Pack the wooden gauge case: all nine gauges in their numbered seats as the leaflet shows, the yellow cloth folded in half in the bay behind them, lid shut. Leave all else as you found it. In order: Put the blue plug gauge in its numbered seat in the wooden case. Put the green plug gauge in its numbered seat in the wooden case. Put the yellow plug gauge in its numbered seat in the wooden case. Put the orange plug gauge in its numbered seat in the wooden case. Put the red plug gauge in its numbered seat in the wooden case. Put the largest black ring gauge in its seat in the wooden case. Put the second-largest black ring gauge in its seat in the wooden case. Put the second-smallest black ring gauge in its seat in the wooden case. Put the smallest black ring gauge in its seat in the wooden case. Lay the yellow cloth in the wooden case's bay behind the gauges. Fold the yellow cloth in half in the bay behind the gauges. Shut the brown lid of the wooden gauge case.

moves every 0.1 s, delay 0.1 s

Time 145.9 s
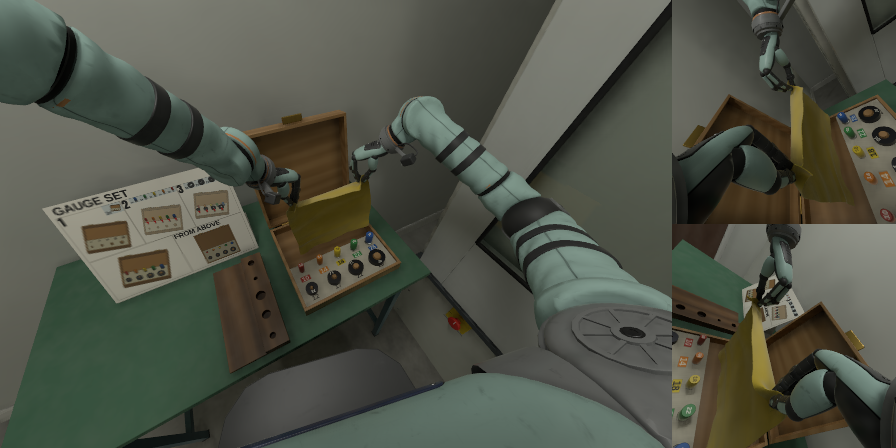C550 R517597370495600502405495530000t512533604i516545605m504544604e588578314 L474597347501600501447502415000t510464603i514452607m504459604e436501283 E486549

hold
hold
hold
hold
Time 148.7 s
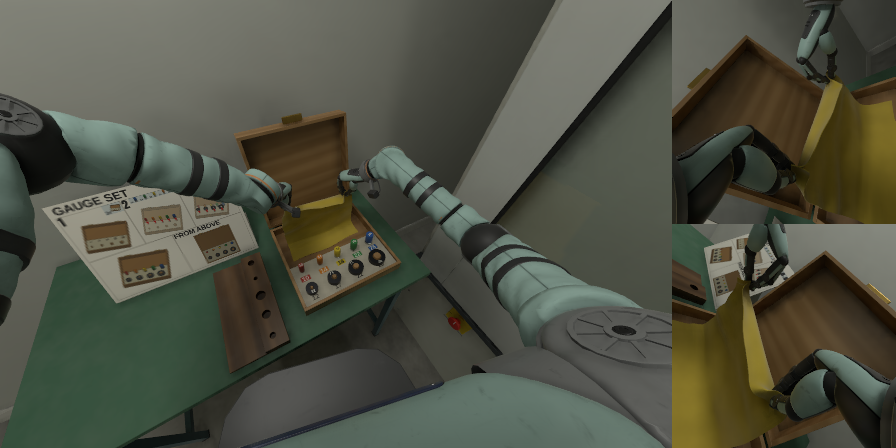C550 R507626387488598514414483548000t512533604i516545605m504544604e575593311 L464620364494599514485513402000t510464603i515452607m504458605e423529294 E486549

R491519515503504501500 L490520515504499501500e502527506
R491520514503503502500 L490520514503499501500
R492516513503503501500 L492517512503498501500
R494513510503503501500 L493515509
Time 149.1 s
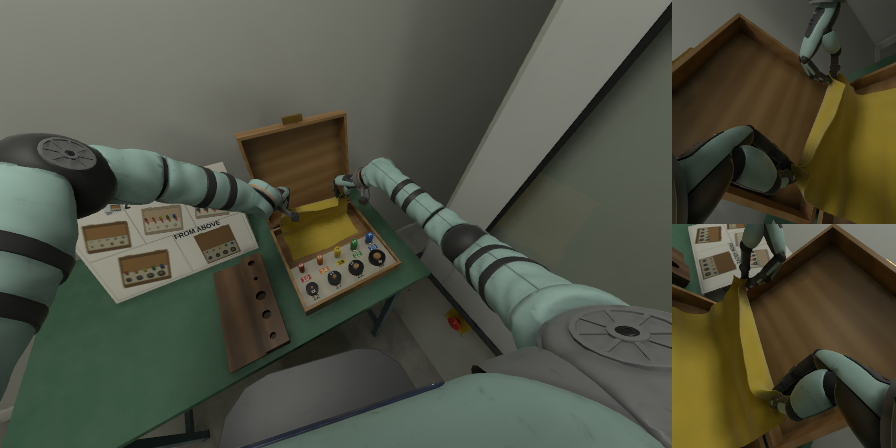C550 R503635394487598518416480551000t512533604i516545605m504544604e566595312 L461628371492598518486516402000t510464603i515453607m504458605e425540297 E486549

R497506505 L496507505
hold
hold
hold
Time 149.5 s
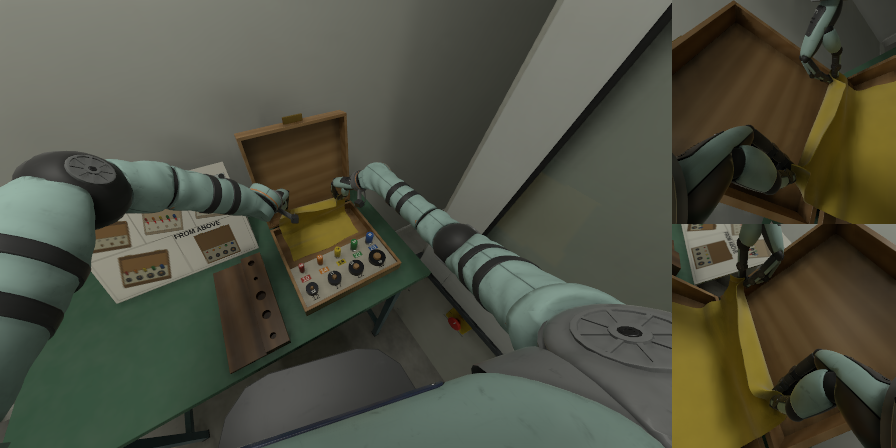C550 R502639397487597520418478552000t512533604i516545605m504544604e561595313 L459632374492598519488518402000t510464603i515453607m504458605e426545297 E486549

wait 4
R500498498
L499498498
hold
hold
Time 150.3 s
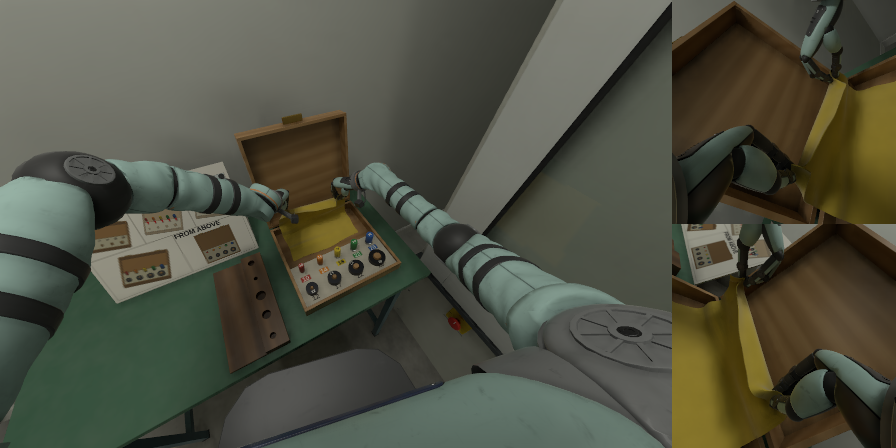C550 R502639397487597520418477552000t512533604i516545605m504544604e561595313 L459632374492598519488518402000t510464603i515453607m504458605e425545297 E486549

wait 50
R502502495499499499500 L502504493500502500500
R504506491498498498500 L504510487498504500500
R505509488497497498500 L505513484497504499500
R505511487497496498500 L506515483497505499500
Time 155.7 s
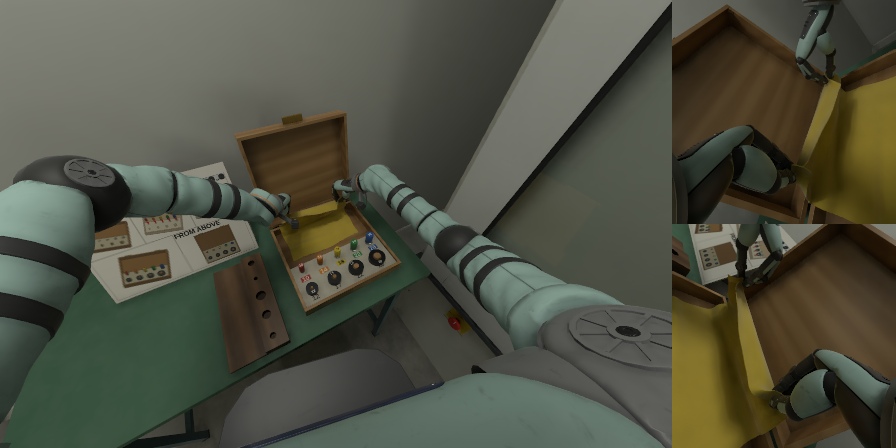C550 R503642395488598518416480551000t512533604i516545605m504544604e562596312 L461636371492598518484516403000t510464603i515452607m504458605e424547297 E486549

R506511486497495498500 L507516482497506499500
R507511486497495497500 L507516482496506498500
R506510486496496497500 L507515482496506498500e500507500
R506510485496496497500 L507515482496506499500
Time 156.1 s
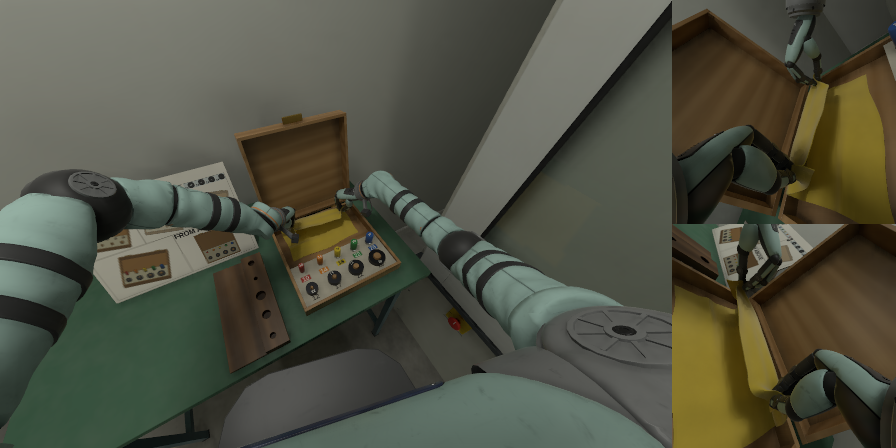C550 R506647390490599513413485547000t512533604i516545605m504544604e564598311 L464642364496599514477512404000t510464603i515452607m504458605e422551297 E486549

R507511485496495497500 L508515482496506499500
R507510485496495498500 L508515482496507499500
R506508486497496498500 L506514483496506499500
R505506487498497498500 L506512484497505499500
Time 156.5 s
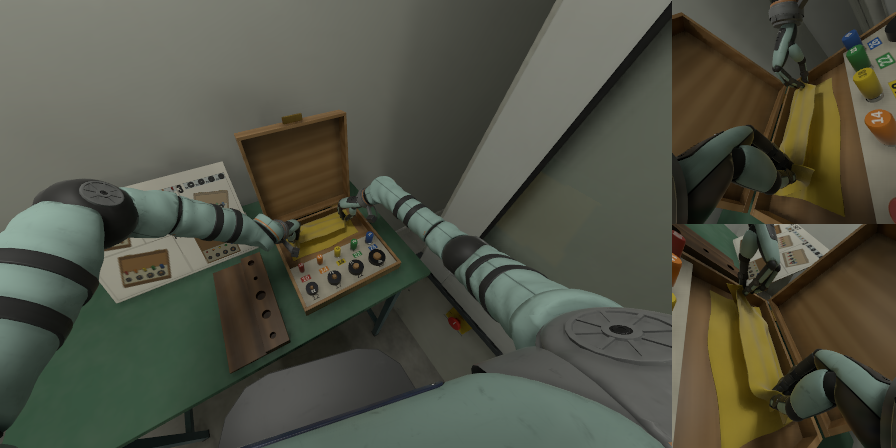C550 R509652383493600506409491541000t512533604i516545605m504544604e567599309 L468651356498600507466506406000t510464603i515452607m504458605e422554296 E486549

R505506488498497498500 L506510484498504499500
R506505488498497498500 L506509484497504499500
R505504488498498499500 L506508486498504499500
R504504490498498499500 L505508488498503499500
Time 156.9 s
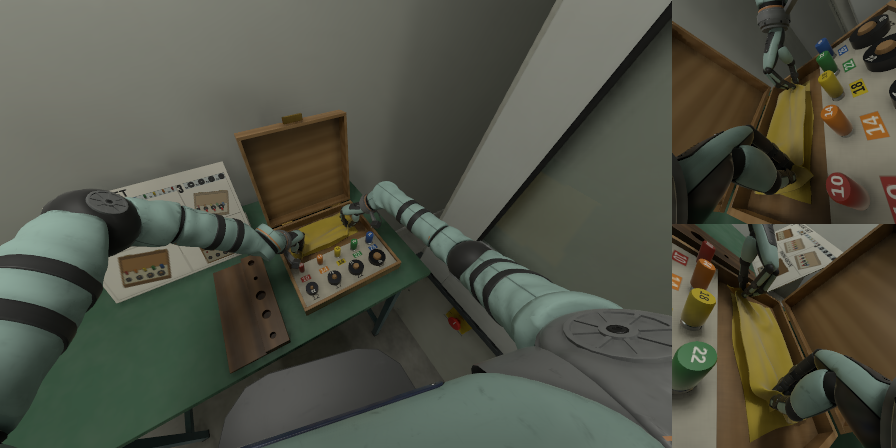C550 R511655378496600503407495537000t512533604i516545605m504544604e569601307 L470655350500600504461503408000t510464603i515452607m504458605e421558296 E486549

R502505496 L502507494
R499506501 L499505500
R497505502 L498505502
R497503502 L497504502
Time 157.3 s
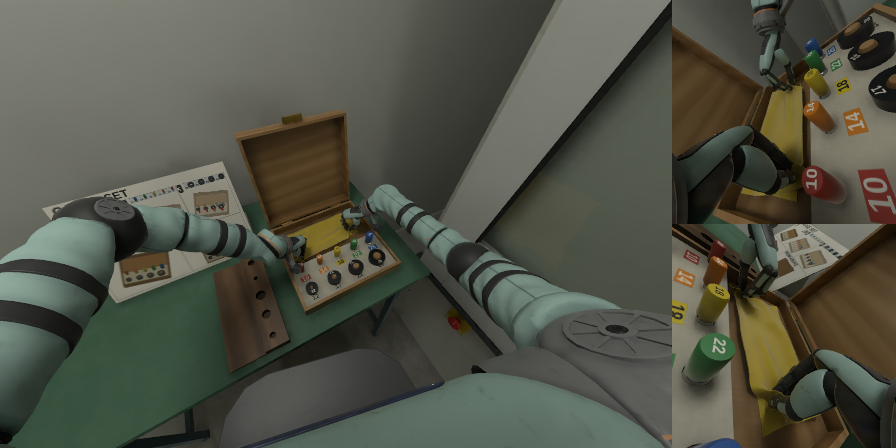C550 R512659377496600501407496536000t512533604i516545605m504544604e569602306 L472659348501600502458502409000t510464603i515452607m504458605e421561296 E486549

R498501501
L499500499m500504498
hold
hold
hold
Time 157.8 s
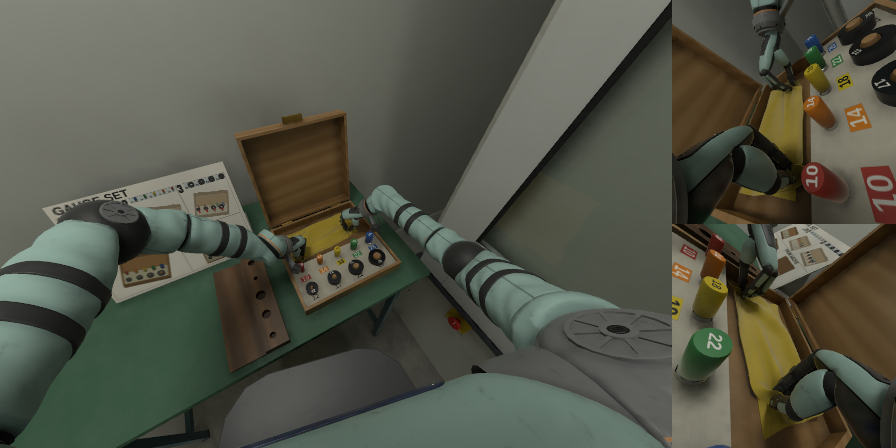C550 R511660377496600501407496536000t512533604i516545605m504544604e567602307 L471660349501600502458502409000t510464604i515453606m504459604e422562296 E486549

L499499499
hold
hold
hold
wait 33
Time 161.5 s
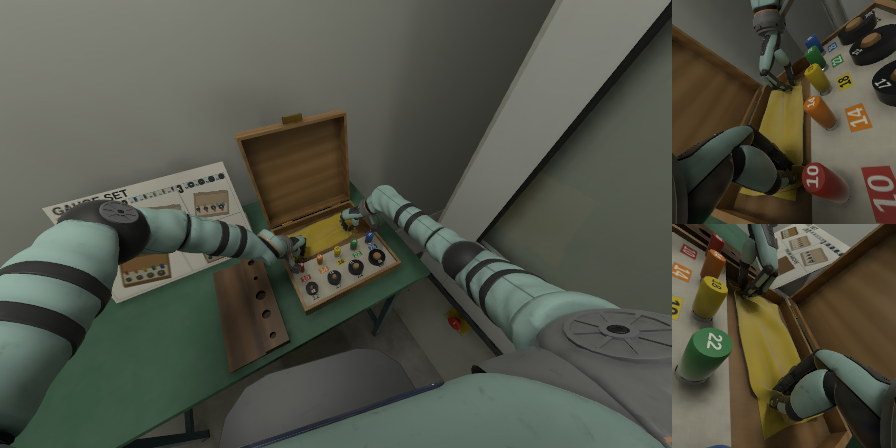C550 R511660377496600501407496536000t512533604i516545605m504544604e567602307 L471660349501600502458502409000t510465604i515453606m504459604e422562296 E486549

hold
hold
hold
hold
hold
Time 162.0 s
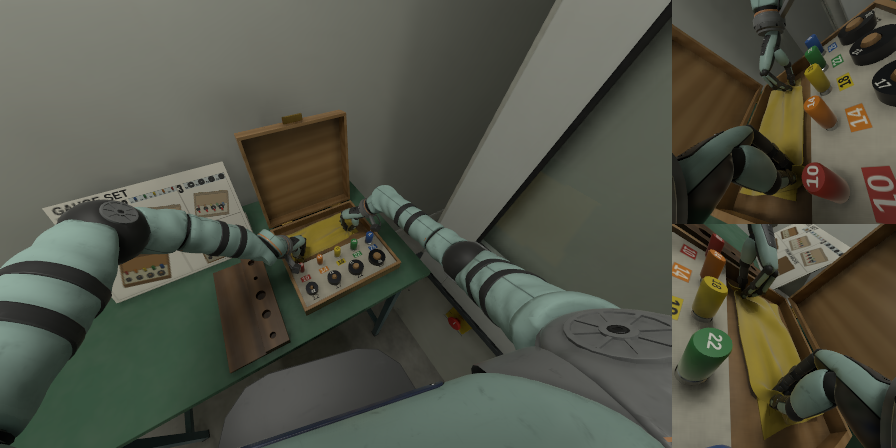C550 R511660377496600501407496536000t512533604i516545605m504544604e567602307 L471660349501600502458502409000t510465604i515453606m504459604e422562296 E486549

hold
hold
hold
hold
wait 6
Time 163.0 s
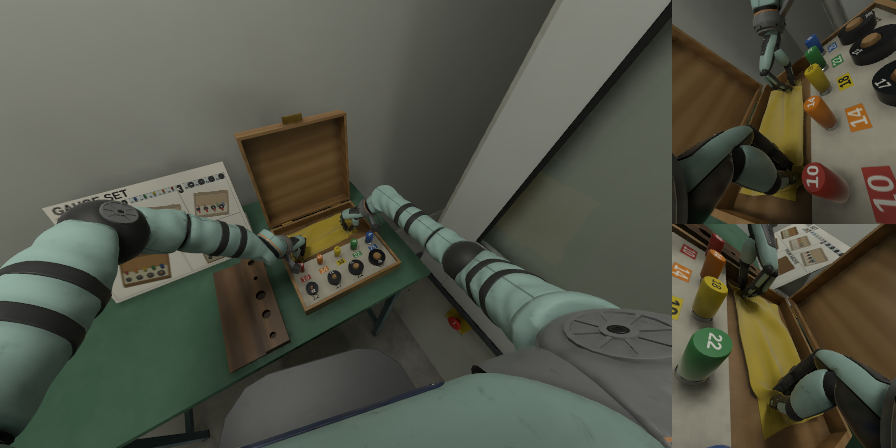C550 R511660377496600501407496536000t512533604i516545605m504544604e567602307 L471660349501600502458502409000t510465604i515453606m504459604e422562296 E486549

hold
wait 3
Rt502508497i501496498m500501500 Lt504492496i502509496m500497500
Rt501492500i501510500m500513501 Lt503509501i502493500m499484502
Rt500481501i501515500m500519501 Lt502522501i502482500m499479502
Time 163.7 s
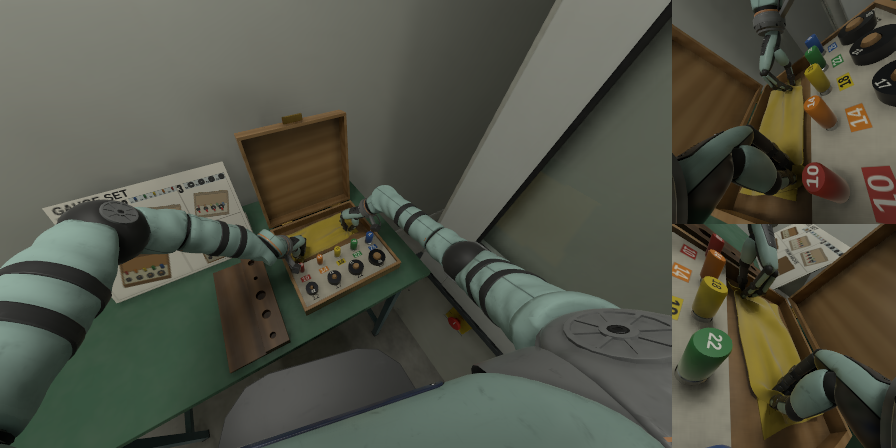C550 R511660377496600501407496536000t513534603i517545605m504545605e567602307 L471660349501600502458502409000t511465603i517453606m504458604e422562295 E486549

Rt500478501i501521500m500517500 Lt501523501i501481499m499484501
Rt500484501i500515500m500512500 Lm500487500
Rt500493500i500508500 Lt500507500i500494499m500491499
Ri500502500 Lm500495500
